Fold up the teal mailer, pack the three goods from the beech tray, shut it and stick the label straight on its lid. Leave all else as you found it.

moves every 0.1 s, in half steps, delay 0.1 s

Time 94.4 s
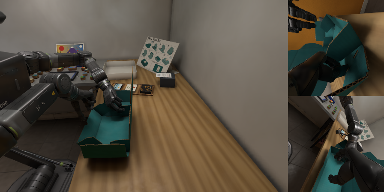C531 R432611391517599499507500600058t515511624i524584626m506584625r490540566l479540559e412571291 L472629422570571499501500600000t516462624i528450625m505450624r489457556l478458551e400585512

R454560499500500506500 L498506498500500500500
R480570498 Li492514493m500508496
R494568498500500500500 L498506498502500500500
R516544500500500492500 L498506498502500500500
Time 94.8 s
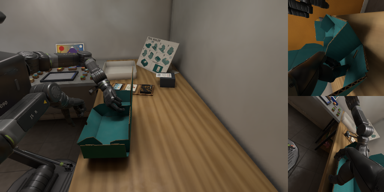C531 R424623391514599499507500600058t515511624i524584626m506584625r490540566l479540559e410578290 L471628422571571499501501600000t515462624i525449625m506450624r489457556l478458551e399586513

R534518502500500484500
R546498501500500482500 L500506500500500500500
R548490501500500484500 L500506502500500498500
R552484499 L498506502
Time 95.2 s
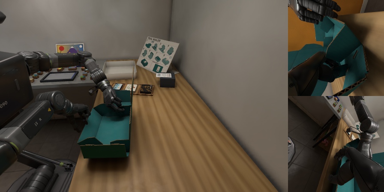C531 R431627391523597498507500600058t515511624i524584626m506584625r490540566l479540559e411579291 L471629422571570499501500600000t515461624i523448625m506449625r489457556l478458551e399586513

R550486499e508484508
R534490500 L500506500
Rm500499501 L500506500502500500500
R500496500
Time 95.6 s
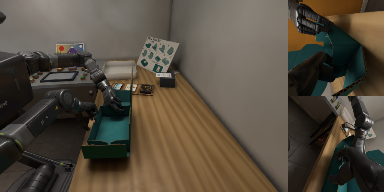C531 R440625391525597498507500600058t515511624i524584626m506583625r490540566l479540559e412577292 L471629422572569499501500600000t514461624i523448625m506449625r489457556l478458551e399587513

hold
Rm500501500
L498506500500500492500
L496508500502500478500
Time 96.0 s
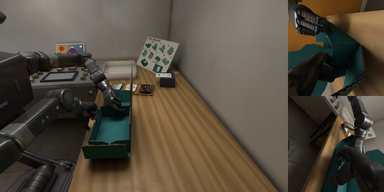C531 R440625391525597498507500600058t515511624i524584626m507583626r490540566l479540559e412577292 L471629422574568499501500600000t515461624i523448625m506449625r489457556l478458551e399587513

L496510500502500468500
L496510500501500462500
Rm499501499 L496508500502500468500
hold
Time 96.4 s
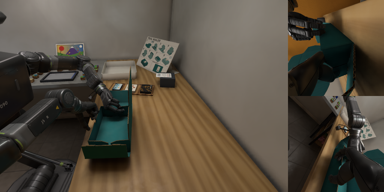C531 R440625391525597498507500600058t515511624i524584626m507583625r490540566l479540559e412577292 L471630422587550499502499600000t515461624i523448625m506449625r489457556l478458551e393596514

L500502500500498494500
hold
hold
hold
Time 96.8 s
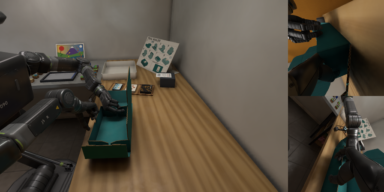C531 R440625391525597498507500600058t515511624i524584626m506584625r490540566l479540559e412577292 L471630422588548500501499600000t515461624i523448625m506449625r489457556l478458551e393597514

R488462484500496504500t500503500i500497500m500498500
R478424468500492506500t500506501i500495500m500496501
R479404446500492506500i500495500
R489416432498494504500t500504500i500495500m500495500
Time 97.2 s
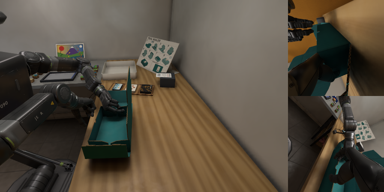C531 R437613386523597499503500600050t515515625i524580626m506580626r490540566l479540559e409572287 L471630422588548499501499600000t515461624i523448625m506449625r489457556l478458551e393597514

R505430418496498502500t500504500i500495500m500495500 Li497514493m499510494
R515442410496500500500t500502500i500499500m500498500
R521450406496502498500t501511498i499495499m500495499r500500499l500500499e447482453
R525452404494502498500t500502500i500498500m500498500r500500501l500499500e447482455
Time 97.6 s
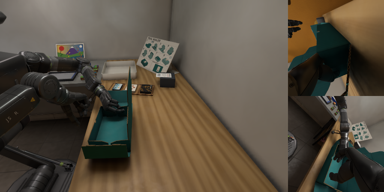C531 R439601368523597497502502600041t515520625i524576625m506576625r490540566l478540559e399567276 L471630422588548500501499600000t514461624i520448625m505449625r489457556l478458551e393597514

R529458406494500498500t500510498i499493499m500494499r500500499l500500499
R535470403494500498500t499496500i500501500m500500501r500500501l501500501
R545488405494502496500t500496500m500501500
R551502409492502496500
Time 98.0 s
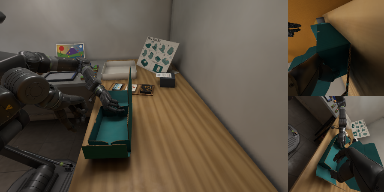C531 R446595349525597494503506600036t515522624i523573625m506573625r490540566l479539559e390566270 L471630422588548500501499600000t514461624i520448625m504449625r489457556l478458551e393597514

R555512413490502498500
R557516415490502498500e494502496 L498500502t505474488i500514494m501511493
R557526423492502496500e494504496
R553538437494500496500
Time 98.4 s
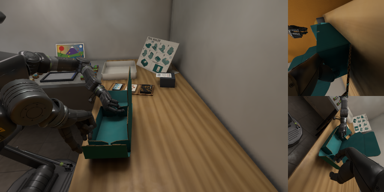C531 R458598331526596488504511599040t515520624i523574625m506574625r490540566l479539559e388568269 L471630422588548500501499600000t515461624i522448625m509449625r489457556l478458551e393597514

R542558471496496498500
R530570502
R514550514498496498500
R504518508
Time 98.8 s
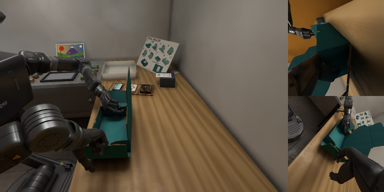C531 R465611328527595487502513599040t515519624i523574625m506574625r490540566l479539560e391572270 L471630422588548500501499600000t515461624i522448625m509449625r489457556l478458551e393597514

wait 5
R498496502
Li498513494
hold
hold
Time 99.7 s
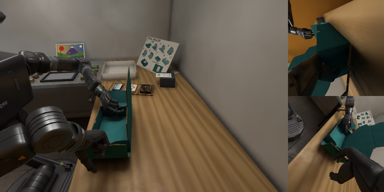C531 R465610329527595487502513599040t515519624i523574625m506574625r490540566l479539560e391572270 L471630422588547500501499600000t516461624i523448625m509449625r489457556l478458551e393597514

R506504524500498500500
R511510546502496500500 Li496512495
R509506560508496500500
R503494560516496500500e520504516
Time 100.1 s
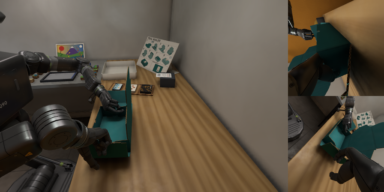C531 R467612335528595488500512599040t515519624i523574625m506574625r490540566l479539559e395573273 L471630422588547500501499600000t516461624i523448625m509449625r489457556l478458551e393597514

R497488562520494502500
R497488560522492502500
R497492560524492500500
R499496560522494500500
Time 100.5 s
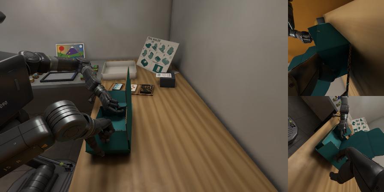C531 R467610347527596503496499600040t515519624i523574625m506574625r490540566l479539560e398575276 L471630422588548500501499600000t516461624i523448625m509449625r489457556l478458551e393597514

R497504560516496500500 Lm496512493
R497510560
R495522556494502500500e526496524
R495532552482506498500
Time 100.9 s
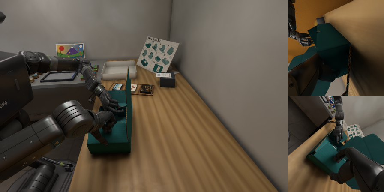C531 R466612360527596512493489599040t515519624i523574625m506574625r490540566l479539560e402577280 L471630422588548500501499600000t516461624i523448625m509449625r489457556l478458551e393597514

R495538536472508498500
R496540520468508498500i501501501
R496542502464510499500i501502501
R496540496466510498500
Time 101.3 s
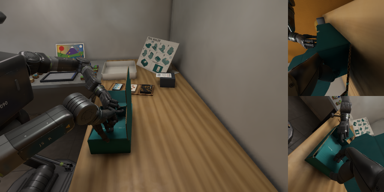C531 R466619365527596492499509600040t515519624i523573625m506574625r490540566l479539560e408574286 L471630422588548500501499600000t516461624i523448625m509449625r489457556l478458551e393597514

R498526494478506498500
hold
hold
hold
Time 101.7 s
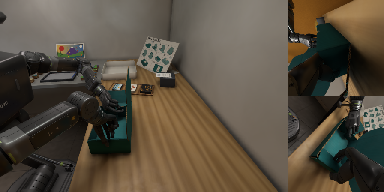C531 R466624364527594478502522598041t515519624i524575626m506574625r490540566l479539560e410573288 L471630422588548500501499600000t516461624i523448625m509449625r489457556l478458551e393597514

R500506492514496502500t500505500i500499500m500496500 Li498512495m496513492
R502512486530492504500
R504516482540490503500m500496500
R502514484540490503500t500503500m500501500
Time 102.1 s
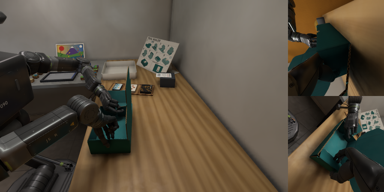C531 R466625363526596492499509600036t515523624i524575626m506572625r490540566l479539560e406579284 L471630422588548499501499600000t516461624i524448625m509449625r489457556l478458551e393597514

R502512488540490501500t500503500e470542476 Li497511496
R500508490540490501500
R500506492540490501500t500503500
R500506492538490501500t500503500
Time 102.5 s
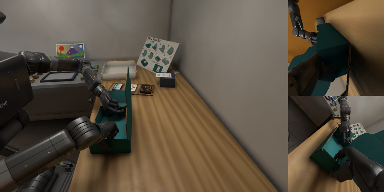C531 R466627362524595520492482598033t515526624i524576626m506573625r490540566l479539560e400587280 L471630422588547500501499600000t516461624i524448626m509449625r489457556l478458551e393597514

R500504494526492500500
Rt499503500
hold
Rt500503500m501500500
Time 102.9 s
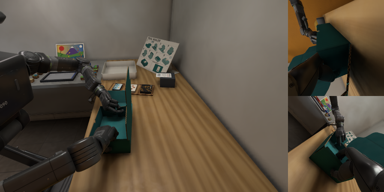C531 R466628362523591535488467594031t515530624i524577626m506574625r490540566l479539560e398592280 L471630422588547500501499600000t516461624i524448626m509449625r489457556l478458551e393597514

Rt500499500
Rt501510497i499492499m500494499r500500498l500500499
R498498502490502500500t502522492i498486497m499488496r500500497l500500497
R498500504480506500500t503529488i498482496m499484495
R498496506476506498500r500500497
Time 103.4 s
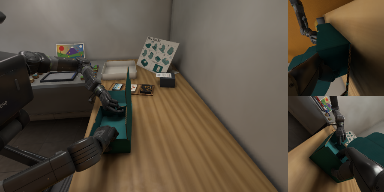C531 R467629362523592530489471595019t515536623i523571625m506569624r490540564l479539558e399590280 L471630422588547500501499600000t516461624i524448626m509449625r489457556l478458551e393597514

R498498506474506498500t503524489i499487496m500489496r500500497l501500498 L500502502
R498498506474506498500t503524490i499487497m500489497l501501498
R498500506474508498500t503525489r500500497l501501498e518464510
R498500506474508498500t504526489r500500497l500500498
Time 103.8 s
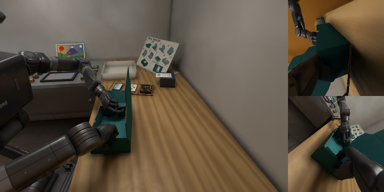C531 R466629362525596513493489599015t515536623i523567624m506566623r490540561l479540555e402584281 L471630422588547500501499600000t516461624i524448626m509449625r489457556l478458551e393597514

R498500506474508498500t504527488i499488497m499489497l500500498 Li497510495m496514491
R498502506474506500500t504527487r500501497l500500498
R498502506474506500500
R498502506474506498500 Li497511495m498512493
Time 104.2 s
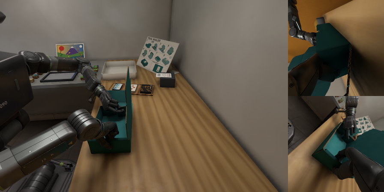C531 R467629362526596494498506600011t514538623i524564624m506563623r491541558l479540553e406578285 L471630422588547500501499600000t516461624i524448625m507449625r489457556l478458551e393597514

R498504506476508498500t505527487r499501499l500501499
R498502504482506500500
R498502502492502500500 Li498512495m500509495
R498502500t505528487i499494498r500501499l500501499
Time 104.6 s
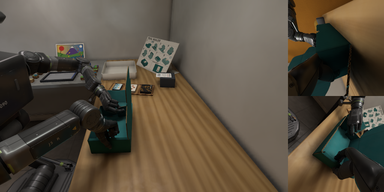C531 R467629362526595480502520598009t514538623i523562624m506562623r490542557l479541552e409575288 L471630422588548500501499600000t515460624i523447625m504449625r489457556l478458551e393597514

hold
Li496511496
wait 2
Lt503475488i497513494
hold
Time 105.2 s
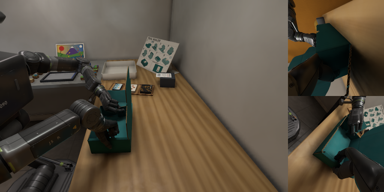C531 R467629362526594481502520598009t514539623i523562623m506562623r490542556l478542551e409575287 L471630422588547500501499600000t516460623i524447626m504449625r489457556l478458551e393597514

R498502500506498502500t505520491i499496499m500495498r500501500
R498502498520494502500t504515494i499499500m500497500
R498500496534490502500t504512496i500501501m500499501
R498500494540490501500t503509497i500501501m500500501
R498500494540490501500t503507498
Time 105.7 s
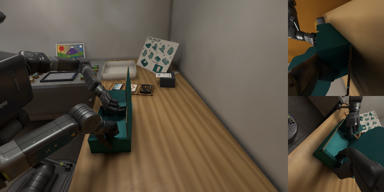C531 R467629362526596497497504600010t514539623i523565625m506564624r490543556l478542551e404581283 L471630422588547500501499600000t516460624i525447626m504449625r489457556l478458551e393597514

R498502494538490501500t502506498m500500499e474538480
R498502494540488501500t502505498i500500499
R498500494540488501500t502504499 Lt502475488
R498500496532492502500t502503499i500499500
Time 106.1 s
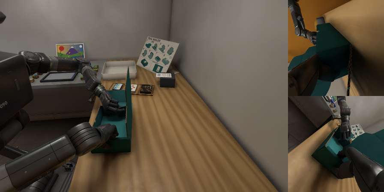C531 R466629362524594524490478597013t515539623i523567625m506566624r490543556l478542551e399589280 L471630422588547500501499600000t516460624i525447626m504449625r489457556l478458551e393598514

R498500500518496502500i500499500m500498500
hold
R498500502l500500501
Rt502503499m500498499
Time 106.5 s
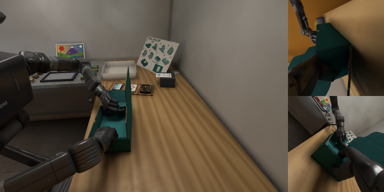C531 R466629362523591535488467594014t515538623i524567625m506566625r490543556l478542551e398592280 L471630422588547500501499600000t516460623i525447626m504449625r489457556l478458551e393598514

Rt502506499i500498500m500497499r500499501l500499501
R498508502498500500500t502513495i499494498m500493497 Lt501475488i495513494
R498514502496502500500t503520492i499490497m500490496
R498520502494502500500
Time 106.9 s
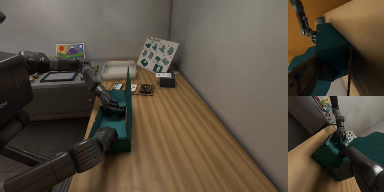C531 R467630362523591534488468594010t515540622i523565624m506565624r490542557l478541552e398592280 L471630422588547500501499600000t515460623i523447626m504449625r489457556l478458551e393598514

R498524504492502500500t504519492r499501499l501501499 Lt501476489i497515494
R496528504490502500500
R496532504488502502500t503518493i499492498m499492497
R496534504486502504500
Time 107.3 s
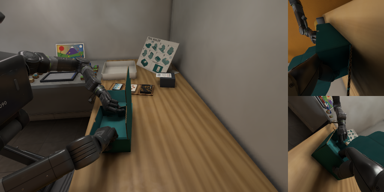C531 R467630362526592528490473596007t515541622i524563624m507563624r490544557l479542551e399590279 L471630422588547500501499600000t515460624i524447626m504449625r489457556l478458551e393597514

R496538504486502504500
R496542506486502504500
R496544506486502506500
Rt503516493e510498508
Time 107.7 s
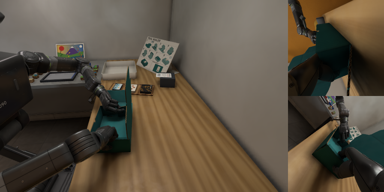C531 R467631362527594521492481598004t515542622i523561624m506562623r490544557l479542551e400588280 L471630422588547500500499600000t515460624i524448626m504449625r489457556l478458551e393598514

R496542504494500506500
hold
hold
Rt503514495i499496499m500496498
Rt502509497i499498500m500498499
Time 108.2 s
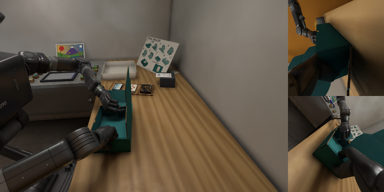C531 R467631362528594520492482598005t515542622i523561624m506562623r490544556l479542551e400587280 L471630422588547500500499600000t515460624i524448626m504449625r489457556l478458551e393598514

Rt502506498i499500500m500499500
Rt501504499i500501500m499500500 Lt500476489i495515493
Rt501503499i500502500m500501500
Rt501502499
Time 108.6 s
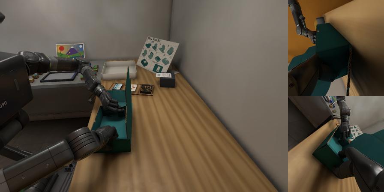C531 R467631362528594520492482598008t515540622i523563624m506562624r490544556l478542551e400587280 L471630422588548500501499600000t514460623i520447626m504448625r489457556l478458551e393598514

R496538502t501502500i500502501m500502501 Li500517492m502510495
Rt501502500
Rt501502500r500499501l500499501
Ri500501500m500501500
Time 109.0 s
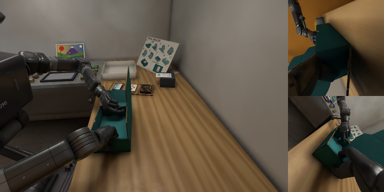C531 R467631362528594520492482598011t515538623i523565625m506564624r490543555l478542551e400587280 L471630422588548500501499600000t513461624i517449625m507449625r489457556l478458551e393598514

Rt500502499r500499502l500499502
hold
Rt500503499i500499500m500499500
Ri500499500r500500503l501500501
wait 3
R496528500
R496518500
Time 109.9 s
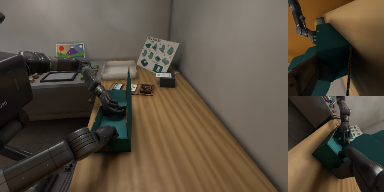C531 R467631362528594520492481598011t515538623i523564625m506564624r490542556l478541553e400587280 L471630422588548500501499600000t514461624i518449625m507449625r489457556l478458551e393598514

R496516502t501502500 Lt500475488i501516492m498510494
hold
Rr500500502 Li500515493
Rt501503499 Li496507497m498509495
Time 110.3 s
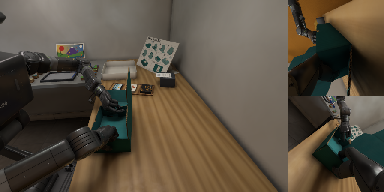C531 R467631362527594519492482598011t515538623i523564625m506564624r490542557l478541553e400587280 L471629422588547500500499600000t515462624i527450625m507450624r489457556l478458551e393598514

Li495504499m498507496
Li495506498
Lt500474488i496511495m498509495
Lt501476489i496514494
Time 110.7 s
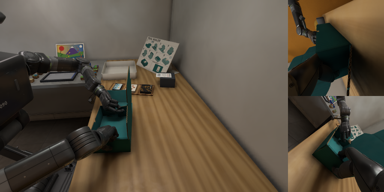C531 R467631362526594519492482598010t515539623i523564625m506564624r490542557l478541553e400587280 L471630422588547500501499600000t514460623i524447626m506448625r489457556l478458551e393598514

hold
hold
hold
hold
hold
hold
hold
hold
hold
Li497514493
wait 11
Lt502476489m500509495
hold
hold
hold
hold
hold
hold
Lt503476489i496515493
hold
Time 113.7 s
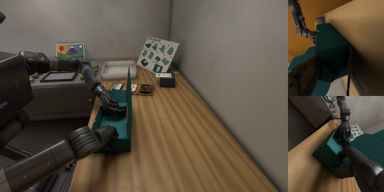C531 R467631362527594519492482598010t515539623i523564625m506564624r490542557l478541553e400587280 L471630422588547500501499600000t514461623i525448625m505449625r489457556l478458551e393598514

hold
Li493512495m501507497
hold
hold
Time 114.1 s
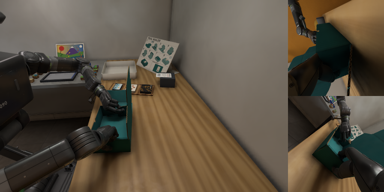C531 R467631362527594519492482598010t515539623i523564625m506564624r490542557l478541553e400587280 L471629422588547500500499600000t516461623i527448625m506449625r489457556l478458551e393598514

Lt501474489i493514494m499508496
hold
Lt502475489i495516492
hold
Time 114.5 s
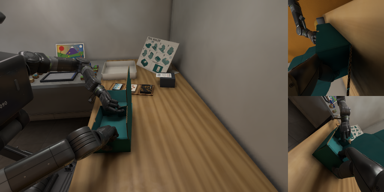C531 R467631362527594519492482598010t515539623i523564625m506564624r490542557l478541553e400587280 L471630422588547500501499600000t514460624i520447626m506449625r489457556l478458551e393598514

Li500518491m499509494
hold
hold
hold
hold
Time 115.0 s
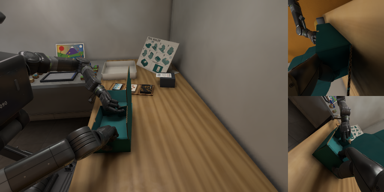C531 R467631362527594519492482598010t515539623i523564625m506564624r490542557l478541553e400587280 L471630422588547500501499600000t515460624i520448625m506449625r489457556l478458551e393598514

hold
Lt501476489i499517492m499509495
hold
Li498516493
Li495512495m501507497
hold
